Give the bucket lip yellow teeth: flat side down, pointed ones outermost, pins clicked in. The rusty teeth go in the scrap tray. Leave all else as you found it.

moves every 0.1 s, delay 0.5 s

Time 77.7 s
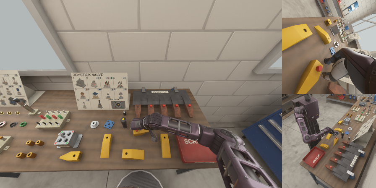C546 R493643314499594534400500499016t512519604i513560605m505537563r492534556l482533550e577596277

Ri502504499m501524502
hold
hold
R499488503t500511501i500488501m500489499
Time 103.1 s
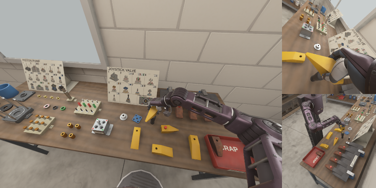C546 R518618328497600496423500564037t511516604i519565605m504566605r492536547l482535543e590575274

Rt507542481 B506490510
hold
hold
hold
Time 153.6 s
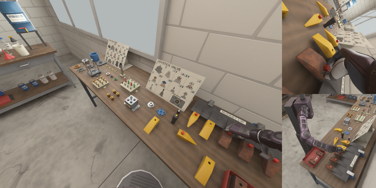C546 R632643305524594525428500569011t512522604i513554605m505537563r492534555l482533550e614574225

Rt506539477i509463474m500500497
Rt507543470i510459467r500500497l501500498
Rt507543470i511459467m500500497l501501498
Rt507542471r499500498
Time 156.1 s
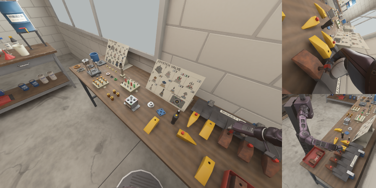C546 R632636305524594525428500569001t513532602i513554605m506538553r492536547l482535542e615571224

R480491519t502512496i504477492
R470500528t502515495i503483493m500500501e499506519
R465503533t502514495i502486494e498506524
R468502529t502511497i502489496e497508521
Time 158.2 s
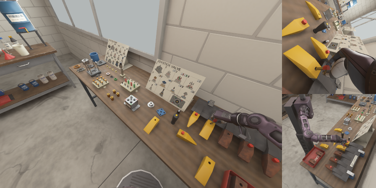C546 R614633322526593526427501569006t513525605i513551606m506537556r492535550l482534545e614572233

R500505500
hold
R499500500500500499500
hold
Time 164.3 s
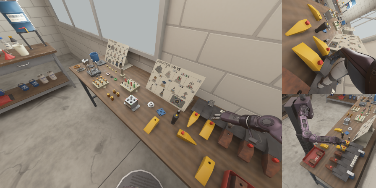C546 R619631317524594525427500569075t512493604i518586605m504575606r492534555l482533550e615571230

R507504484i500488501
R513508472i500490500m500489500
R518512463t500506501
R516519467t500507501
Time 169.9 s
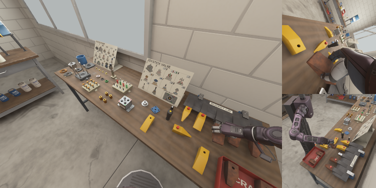C546 R606630301515594531410500544038t513515605i520565605m505565605r491536547l482535543e616565221

B493520447
B494516459
B496510473
B499505488
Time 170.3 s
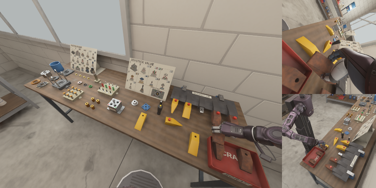C546 R607630301515594531410500544038t512515605i521565605m507565605r491536547l482535543e617565221

hold
hold
Rt505542481
hold
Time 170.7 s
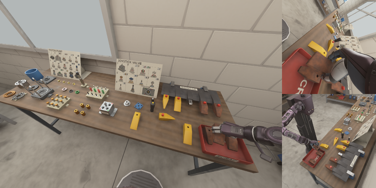C546 R607630301515594531410500544038t512515605i521565605m507565605r491536547l482535543e617565219

hold
hold
hold
R506497496500498500500
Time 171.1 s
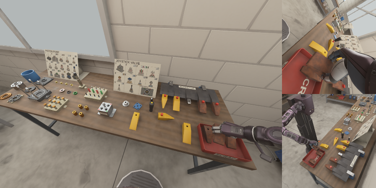C546 R607630301515594531410500544038t511515605i521565605m507565606r491536547l482535543e615565217

R514499492500495500500t506542481
R523502488499492500500
R529506486499490501500
R527514487499491501500
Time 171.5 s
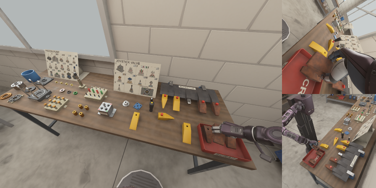C546 R607630301515594531410500544038t512515605i521565605m507565606r491536547l482535543e616565218

R519521489499493500500
R510521493
R503516497
R499508499
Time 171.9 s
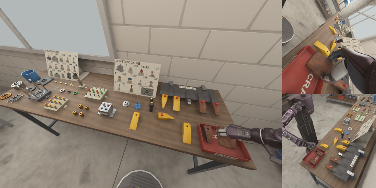C546 R617632296510594532406499534038t514515605i521565605m507565606r491536547l482535543e615567219

hold
hold
R498496498500499500500
hold
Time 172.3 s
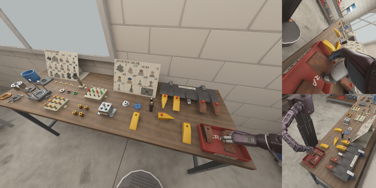C546 R622641294508595532404499528038t514515605i521565605m507565606r491536547l482535543e614572222

hold
hold
hold
R498495499
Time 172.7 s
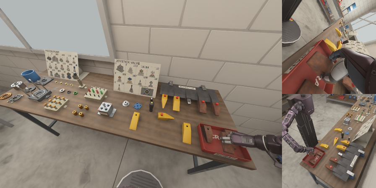C546 R622643294508595531404499528038t514515605i521565605m507565606r491536547l482535543e614574223

hold
hold
hold
R499505500500499499500
R499515501501497499500
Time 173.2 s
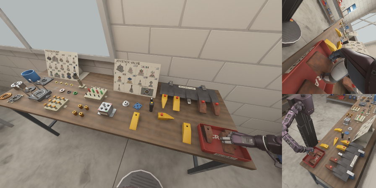C546 R622643293508595531404499527038t514515605i521565605m507565606r491536547l482535543e614574223

R498520501
R498519500
R498515499
R498512498t503534488i497482496m498483494
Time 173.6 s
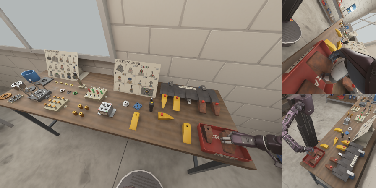C546 R623644294508595532404499527038t514515605i521565605m507565606r491536547l482535543e614574223

R498506499t501512498i499494499m499494499
R498501499t500499500i500501500m500501500
Rt500497500i501503500m501503500
Rt500496500i501505500m501505500
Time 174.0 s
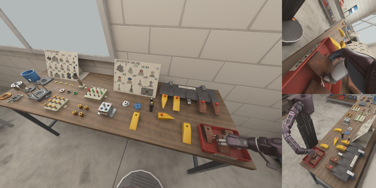C546 R622652294507594532403499524038t514515605i521565605m507565606r491536547l482535543e612579226

Rt500488499i500512500m500512500r500499504l500500502
Rt499492500i499507500m499507500r500499503l500499503
Rt499497500i499500500m498501500r500498506l501498505
Rr500500503
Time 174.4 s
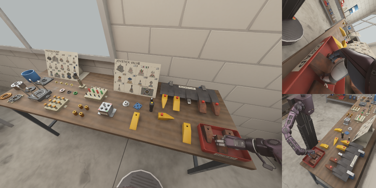C546 R623655294508594533403499525042t514512605i521567605m507567606r491536547l482535543e612582228

R499500500t500502500r500500503l500500502
Rl500500501
Rt500501500r500500502l500500502
hold
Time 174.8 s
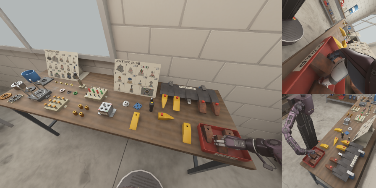C546 R623655294508594533403499524060t513503605i521576606m506576606r491535550l482534545e612582228

hold
R499486500i500501500r500499501
R499470500
R499456500
R497448500
R488447503
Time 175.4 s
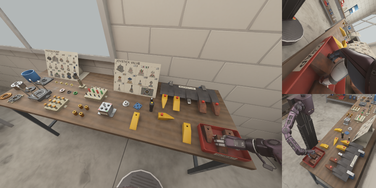C546 R623655294508594532403499524055t513505605i520573606m505573606r492535555l482533550e611582228

R478451507
R465464511
R454479514e502490500
R448491517
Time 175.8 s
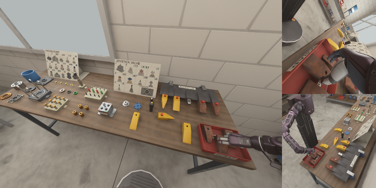C546 R623644294508594532403500525056t513505605i520574606m505573606r492534555l482533550e614576224

R447498517
R446501517
R445501517
R445500517
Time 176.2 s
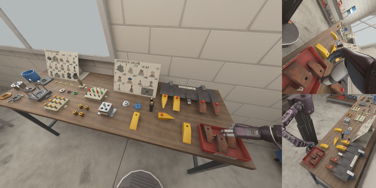C546 R614625297508594532403500525056t513505605i520574606m505573606r492534556l482533550e616566219

R446500517
R446501517501500500500
R446501517
R446500517
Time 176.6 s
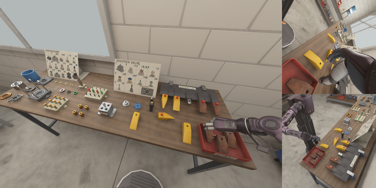C546 R589622305508594532403500525056t513505605i520574606m505573606r492534556l482533550e616569225

R446500516
R447501516
R446501516
R446500516
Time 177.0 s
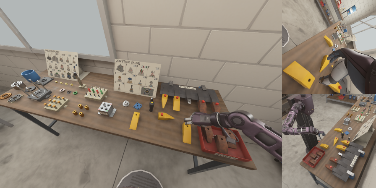C546 R569623312508594533403500524056t513505605i520574606m505573606r492534556l482533550e614575234

R446500516
R446501516
R446501517
R445501516
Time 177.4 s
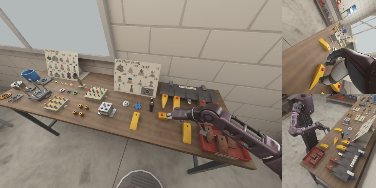C546 R546623319508594533403500524056t513505605i520574606m505573606r492534556l482533550e606583250

R446501516
R449508515501501500500
R453517514
R465532510
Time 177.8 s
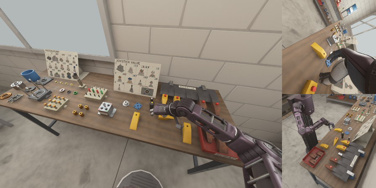C546 R520623327508594533403500524056t513505605i520574606m505573606r492534556l482533550e588592271

R479543505
R491542501
R498532499
R501517499
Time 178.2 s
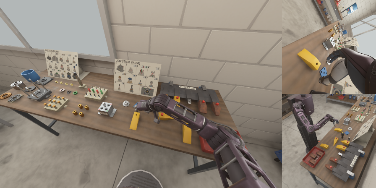C546 R497626334508594533403500525056t513505605i520574606m505573606r492534556l482533550e569596282

R500505499
hold
hold
R500509499
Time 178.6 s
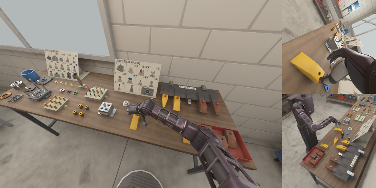C546 R490641337509594533403500525056t513505605i520574606m505573606r492534556l482533550e563601280

R499519498500499500500
R499524498
R499525499t500504500i500497500m500495500e495505496
R499521499
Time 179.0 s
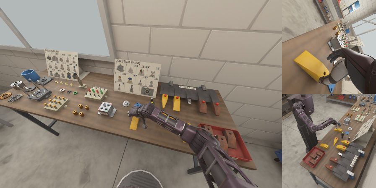C546 R490645337508594533403500525056t513505605i520574606m505573606r492534556l482533550e562603279

R499515499t500504500i500497500m500495500
R499509499t499504500i500496500m500494499
Rt499504500m500494499
Rt500504500i500496500m500499500
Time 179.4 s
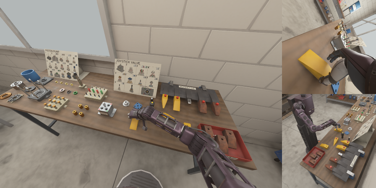C546 R490652336508594533403500524056t513505605i520574606m505573606r492534556l482533550e561605277

Rt500504500i500495500
Rt500499500i500494500
Rt501507499i499496499m500495498
Rt502525494i498488498m500486496r500500498l500500498
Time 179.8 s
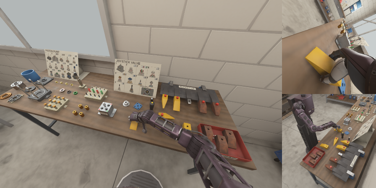C546 R489660336508594533403499524045t513511605i520569606m505567606r492534556l482533550e560607276

Rt504539486i498480495m499480493l501500498
Rt504542483i498478494m499478492r500500497
Rt505542482i498476493m499476491l501500498
Rr500500498
Rr500500498l500500498
Rr500500498l500500498
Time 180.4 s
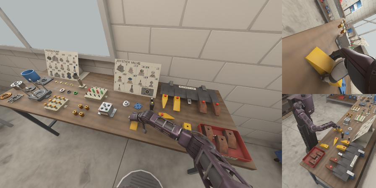C546 R490660336508594533403500524039t513514604i520566605m505565605r492534554l482533549e560607276

hold
Rm500477492r500500498l500501498
hold
hold
R500499499r500501499l500501499
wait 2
R500486499
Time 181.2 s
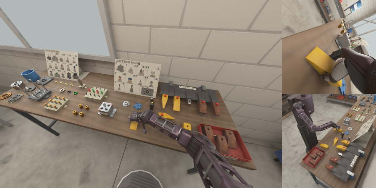C546 R490660336508594533403500524038t512515605i520565605m505565605r492533549l482534544e560607276

R500471499r500501499
R499453501
R498441499500500500500t502542481
R499438498
R501440498499500500500
R507447499497499501500t501542481r499501499
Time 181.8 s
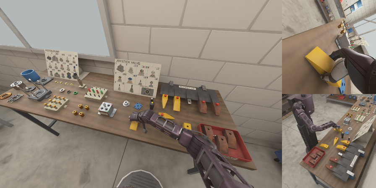C546 R490655336508594533403500524038t515514605i520565605m505564605r492535548l482535543e561606276

R513456498494498501500
R517473498492498501500
R516488498493498502500
R510496498496499501500
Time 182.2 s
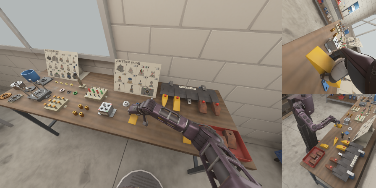C546 R490631336508594532403500525038t515514605i520565605m505564605r492535547l482535543e565597282

R503497499498500500500
R498497499
hold
hold
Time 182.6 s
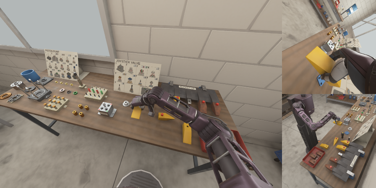C546 R496620335506597524402501522038t513514605i520565605m505564606r491536547l482535543e569591285

hold
R499497498
hold
Rt502542482i498477494
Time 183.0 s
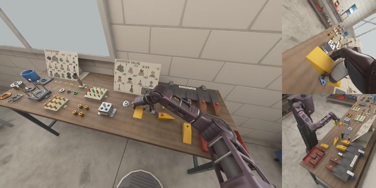C546 R498620335505598521402501522038t513514605i520565605m505565606r491536547l482535543e571590284

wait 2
B502498498
B508491493
R500497499 B516481486
B525471479
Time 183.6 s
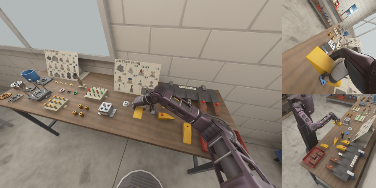C546 R498620335505598521402501522038t513514605i520565605m505565606r491536547l482535543e571590284

B531463472
B536457468
R501497499 B539453465
B540452464
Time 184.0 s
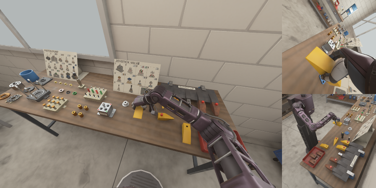C546 R498620335506598521402501522038t512514605i521565605m505565606r491536547l482535543e575590285

B538453465
B536456467
B533461470
B527469476
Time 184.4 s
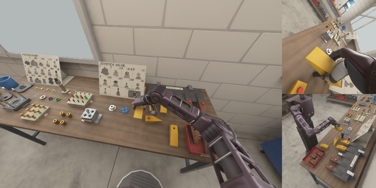C546 R498621335506598521402501522038t512514605i521565605m505565606r491536547l482535543e571590284

B520477483
B511487490
hold
hold
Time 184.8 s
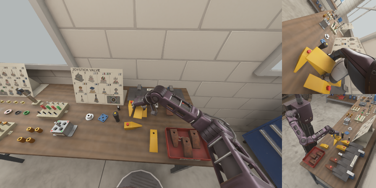C546 R498621335505598521402501522038t512514604i521565605m505565606r491536547l482535543e570590284

hold
hold
hold
hold
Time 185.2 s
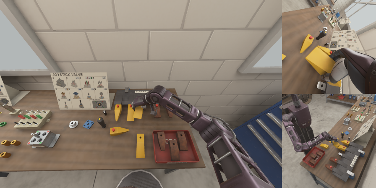C546 R497621334505598521402500522038t512514604i521565605m505565606r491536547l482535543e569590283

hold
hold
hold
hold
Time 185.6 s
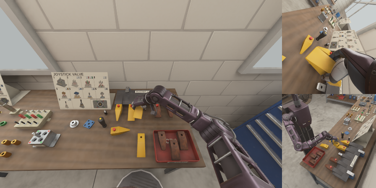C546 R498620335506598521402501522038t512514604i521565605m505565606r491536547l482535543e571590284

R501506499
R503517498499500500500t505542482m500477491
R505528498498500500500
R506534498498499501500
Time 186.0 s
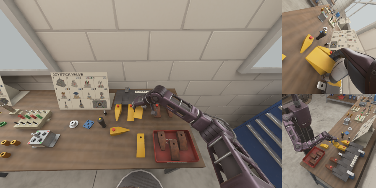C546 R498621335505598521402501522038t512514604i521565605m505565606r491536547l482535543e571590284

R507538498498499501500
R507537498498500500500
R505529498
R502518498499500500500
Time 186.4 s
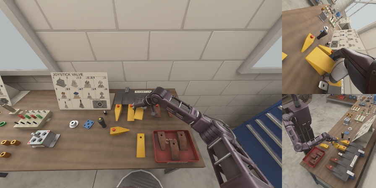C546 R499625335505598520402501522038t512514604i521565605m506565606r491536547l482535543e571592283

R500507499
hold
R499496499
hold
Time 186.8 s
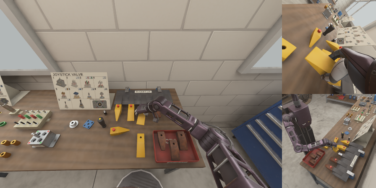C546 R502644334504599516402501521038t512514605i521565605m507565606r491536547l482535543e570600277

Rt505543481
hold
R499495498
hold
